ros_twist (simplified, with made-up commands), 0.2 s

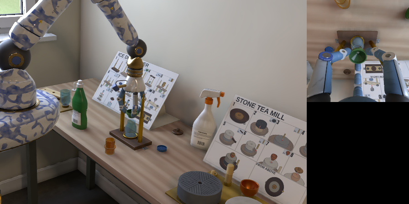R 461 -149 821, 0 0 -100, 50 87 0, 40, tips 0 -28 146, 24 14 146, -25 14 146. Base. Camera -466 -1227 1441, 64 67 -37, 74 -67 8

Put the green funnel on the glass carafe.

twist: {linear: {x: -0.007, y: -0.007, z: -0.057}, angular: {x: 0.00, y: 0.00, z: 0.00}}
gripper: {position: 0.026}
thumb: {thumb_x: 0.000, thumb_y: 0.000, thumb_z: 0.000}
index: {index_x: 0.000, index_y: 0.000, index_z: 0.000}
middle: {middle_x: 0.000, middle_y: 0.000, middle_z: 0.000}
cmd_vel: {linear: {x: 0.000, y: 0.000}, angular: {z: 0.00}}
